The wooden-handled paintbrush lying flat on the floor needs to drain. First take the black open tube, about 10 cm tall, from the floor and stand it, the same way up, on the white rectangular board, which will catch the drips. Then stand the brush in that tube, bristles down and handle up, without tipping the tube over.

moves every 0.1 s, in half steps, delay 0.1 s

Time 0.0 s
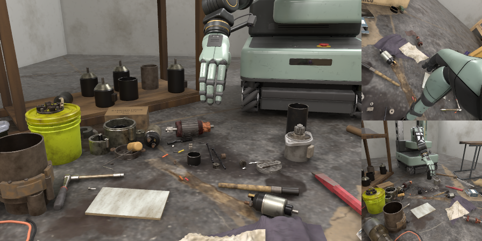C520 R522552446500600500477500403096t515488623i521606624m504606625r487607622e540496493

hold
R517500514501496497500t500503501i500497501m500496500r500496500
R541502535501492496500t500505501i500495501m500495500r500495500
R564504555503482491500m500495500r500495500
R576504566504472486500t500504500i500496500m500495500r500496500
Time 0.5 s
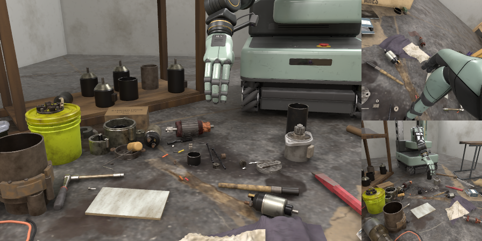C520 R527553450502600500480501402095t515492624i521601625m504602625r488602622e542496496

R578506568507464481500t500506501i500497501m500498500
R578506568506460479500t500516502i500491501m500496500
R578506568508460479500t499500500i500499500m500499500
R578504568508460479500t500495499i500502499
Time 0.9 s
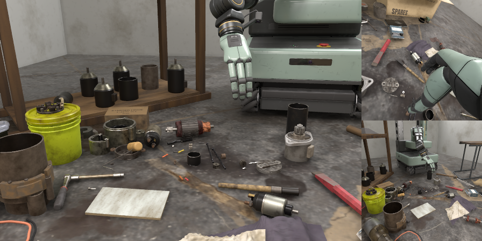C520 R541554463512599505502505400078t515503626i521594626m504598625r488599622e546496505

R578504568507460477500
R578506568507460477500
R580506567507460477500
R579508565508460479500
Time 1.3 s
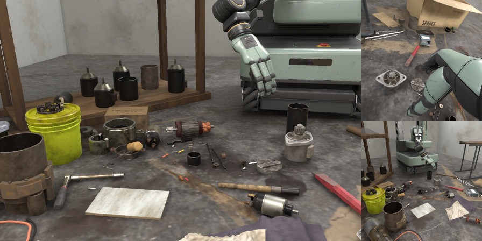C520 R556555476522596514528507404088t515495624i521598625m504598625r488599622e549498512

R579508565508460479500
R579510565508460479500
R580514567508460479500
R577518566508460479500
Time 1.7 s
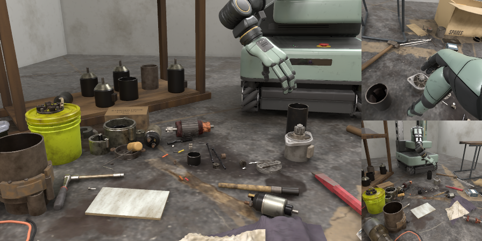C520 R571556488530592525552506415088t515495624i521598625m504598625r488599622e553501515

R577526566508460479500
R579534565508462479500
R571544557507470483500
R554554546505482490500
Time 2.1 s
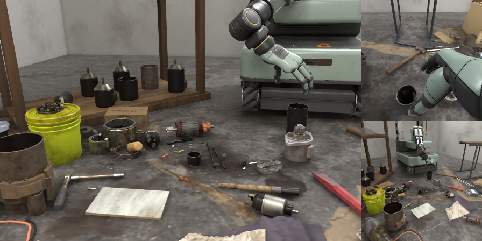C520 R586561501534587536572501430088t515495624i521598625m504598625r488599622e560508518

R532548528503492495500
R515528514
R505510503
hold
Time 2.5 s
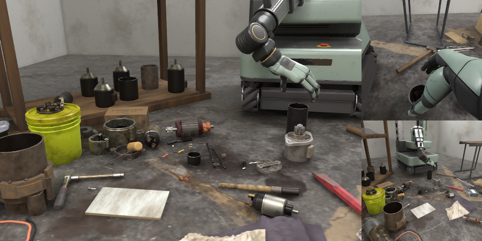C520 R591568506534585539575500434088t515495624i521598625m504598625r488599622e565516520

hold
R500502500t500501500i500499500
R500522500t500504500i500496500m500496500r500496500
R500546500t500507500i500493500m500493500r500493500
R501568497t500509500i500491500m500490500r500491500
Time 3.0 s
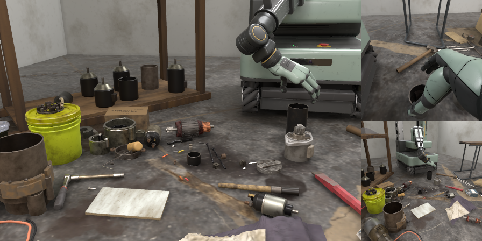C520 R592570506534585539575500434085t515497624i521596625m504597625r488598622e565517520

R502578499t500510500i500490500m500489500r500490500
R501572497t500511500i500490500m500489500r500489500
R500556500t500511500i500489500m500489500r500489500
R500534500t500499500i500498500m500501500r500493500
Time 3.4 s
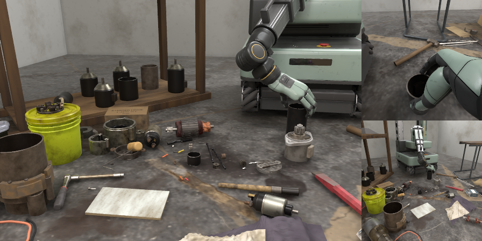C520 R592583506534585540575500434060t515508624i521584625m504583625r488585622e564529519

Rt500514499i500494499m500498499r500497500
Rt501530495i499486498m500493498
Rt502541491i499479497m500489498
Rt502539491
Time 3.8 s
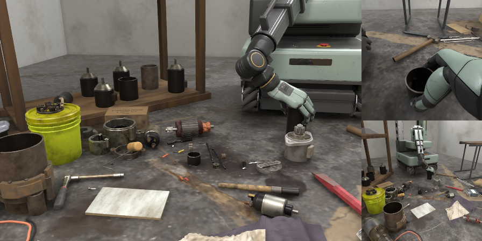C520 R592587506534585539575500434055t515511624i521581625m504582625r488579622e564532518

Rt503541489i499476495m501485497r500498500
Ri499475495r500496500
hold
hold
Rr500494499
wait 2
R500490500
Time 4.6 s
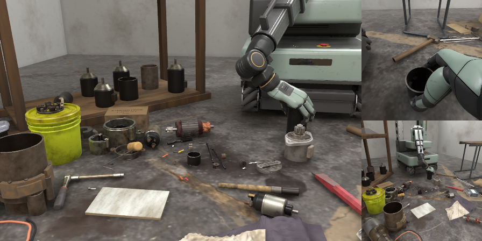C520 R592587506534585539575500434055t516512625i521581625m504582625r487575622e564532518

R500478500t502541488r501497499
R500456500
R500444500
R500454500
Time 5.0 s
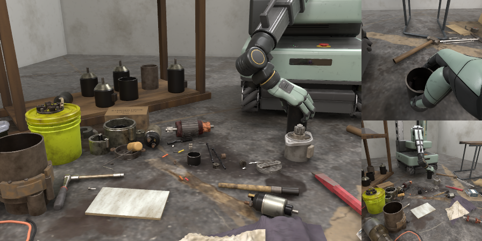C520 R592584506534585539575500434055t515512625i521581625m504582625r487575621e564530519

R499474498
hold
R499494498
hold
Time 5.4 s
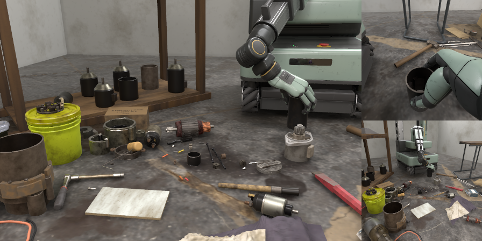C520 R592578506534585539575500434055t515512625i521581625m504582625r488575621e564525519

R495494497
R470488484
R440482469500506500500
R415482456500518500500
R403484451500530500500
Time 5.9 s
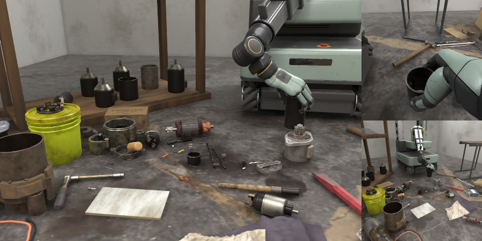C520 R587577503535585539575500434055t515512625i521581625m504582625r488575621e560524517

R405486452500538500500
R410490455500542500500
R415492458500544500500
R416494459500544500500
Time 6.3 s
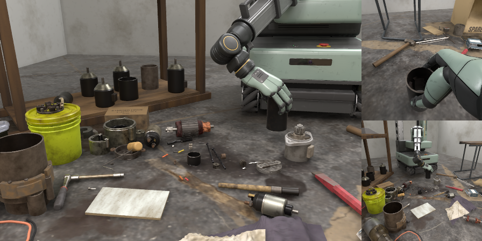C520 R570575494543585531559500419055t515512625i521581625m504582625r488575621e545523515

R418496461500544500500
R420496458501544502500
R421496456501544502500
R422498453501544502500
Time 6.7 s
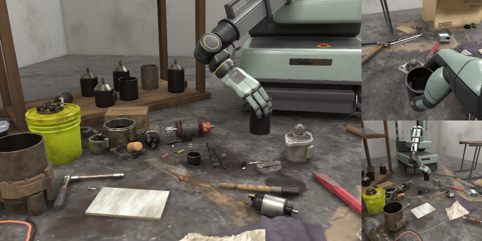C520 R555575486550585518534500406054t515512625i521581625m504582625r488575621e535523517

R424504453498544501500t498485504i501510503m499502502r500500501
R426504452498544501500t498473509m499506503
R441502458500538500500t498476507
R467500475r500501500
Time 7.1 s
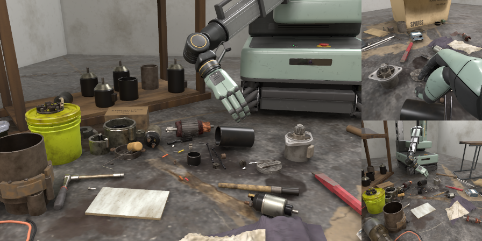C520 R541575477552585503506500400028t516528623i521571625m504573625r488574622e527523517

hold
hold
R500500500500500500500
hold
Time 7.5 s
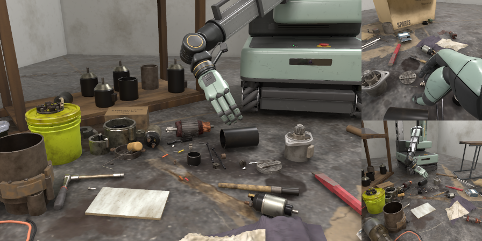C520 R537575473553585499497500400039t515520625i521574626m504574625r488575622e526523516

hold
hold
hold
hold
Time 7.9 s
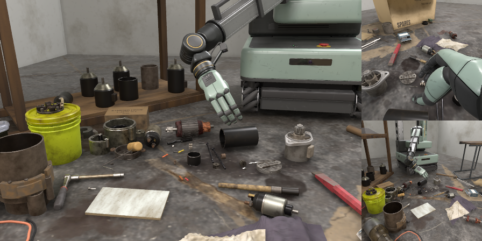C520 R537575473553585499497500400040t515520625i521574626m504574625r488575622e526524516

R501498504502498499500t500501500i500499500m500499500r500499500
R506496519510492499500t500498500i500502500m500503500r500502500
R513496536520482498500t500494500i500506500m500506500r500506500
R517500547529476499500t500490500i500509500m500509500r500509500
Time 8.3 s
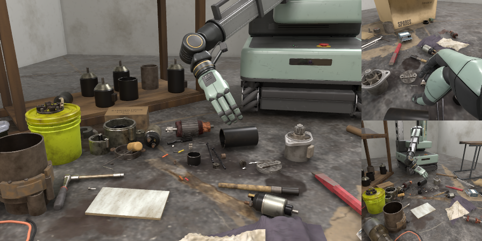C520 R537575475553585501498502400040t515520625i521574626m504574625r488575622e525523516

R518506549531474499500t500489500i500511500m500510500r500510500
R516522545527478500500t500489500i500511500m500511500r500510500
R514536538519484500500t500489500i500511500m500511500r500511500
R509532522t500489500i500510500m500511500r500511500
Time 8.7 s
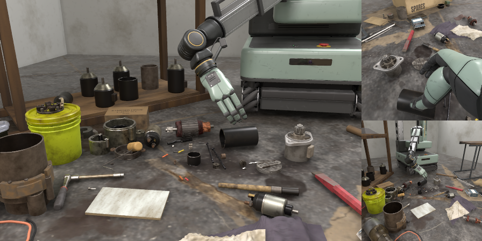C520 R540576484552582524513520403065t515507625i521587626m504587625r488587622e525521514

R503516510t500492500i500508500m500508500r500508499
hold
hold
hold
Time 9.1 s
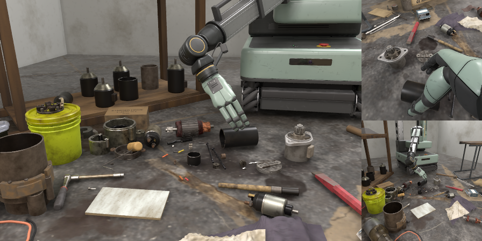C520 R542580487551581529516524404087t514496625i521598626m504598625r488598622e526524514

R500520500m500498500r500497500
R500544500500498500500t501503500i500496500m500495500r500494500
R500566500t500507500i500493500m500492500r500491500
R500572500t500509499i500491499m500490500r500490500
R500568500t500509499i500491499m500489500r500489500
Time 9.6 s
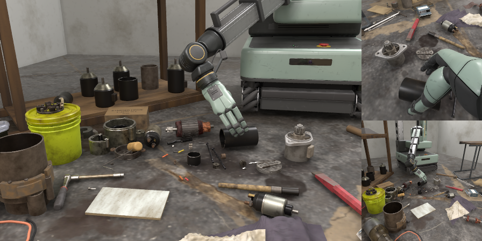C520 R541587487550581529517524404080t515499625i521594626m504593625r488593621e525530514

R500554500t500509500i500490500m500489500r500489500
R500532500t500509500i500490500m500489500r500498501
Rt500505500i500495500m500495500r500503500
Rt500499500i500495500m501500500
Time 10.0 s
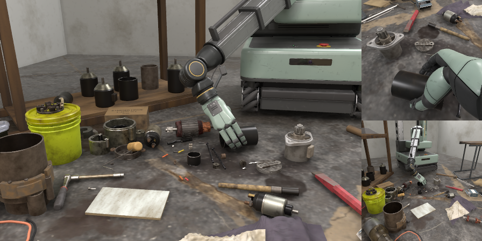C520 R542597487550581529517524404059t515508624i521581625m504581626r488581621e525539513

Rt500514500i500493500m500496499r500498500
Rt501530496i499485498m500491498r500496500
Rt503543490i499479496m500487497r500494500
Rr500494499
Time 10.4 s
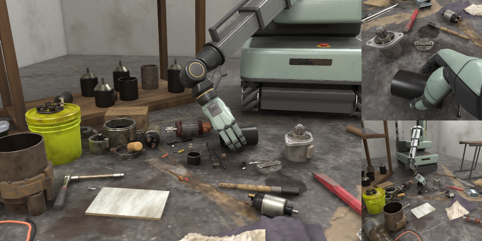C520 R542597487550581529517524404056t515508625i521579626m504580625r488582622e525540513

Rt502542490i499476495m501485497r500494499
hold
R499500498500500500500t502542489m500485496r500495500
hold
R500500500
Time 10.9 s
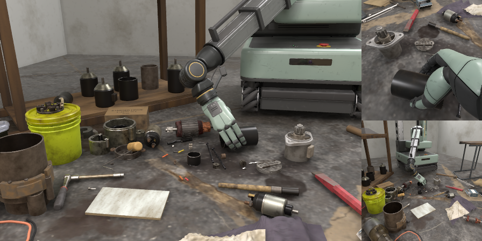C520 R541597487550581530518524404055t516509625i521579626m504580626r487579621e525540513

R500494500
R500486500
R500470500t502541490i500477495
R500454500t502539490i500478495m501486496
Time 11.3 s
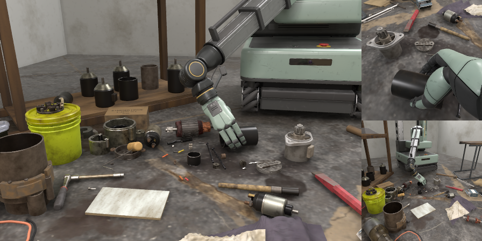C520 R541597487550581530518524405055t516510625i520579626m503580626r487579622e525539513

R500440500t502538491
R499434498t501537492i500479496m501487497
R499452498
R499474498t501536492i500480496
